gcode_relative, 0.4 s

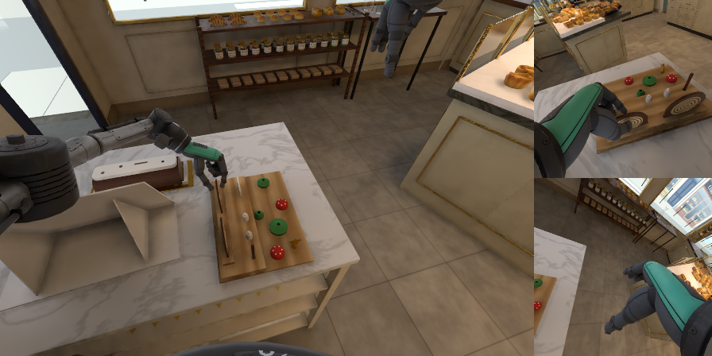R 589 -154 440, 0 0 -100, 100 0 0, 96, tips 15 -12 123, 21 106 124, 4 106 125, -13 107 122, -28 104 102. L 517 208 98, -38 -21 -90, -40 91 -4, 7, tips 15 -31 124, 16 -62 125, 6 -44 74, -10 -40 66, -22 -39 60. Base. Camera 81 9 626, 67 8 -74, 12 -99 0

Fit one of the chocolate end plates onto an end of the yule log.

T2 G91 G1 X0.0 Y0.0 Z0.0 A0.0 B0.0 C0.0 S0.0
T2 M100 (thumb) -0.1 -5.6 0.0
T2 M100 (index) 0.2 5.6 -0.1
